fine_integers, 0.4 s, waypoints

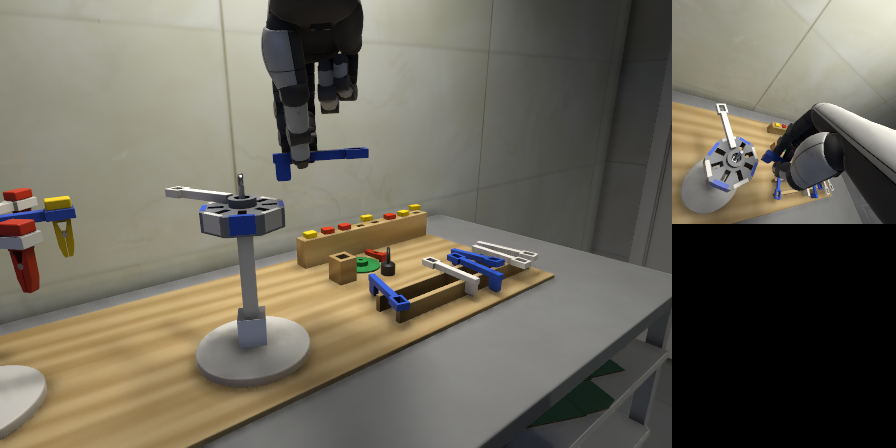R 564 282 272, 6 -5 -100, 97 -22 7, 6, tips 21 52 176, 33 79 178, 9 80 177, -14 60 80, -31 59 72. Base. Camera 64 407 329, 91 -31 -29, -33 -95 -2
56391,28173,27160,23944,19154,331,577,2145,5216,17584,3342,7876,17794,864,7971,17736,-1396,6014,7989,-3086,5916,7236,0,0,0

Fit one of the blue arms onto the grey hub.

55451,30281,27001,23505,19933,500,0,2346,6929,16986,3154,7008,17494,810,7157,17376,-1416,6052,7971,-3030,5913,7227,-2,-8,1
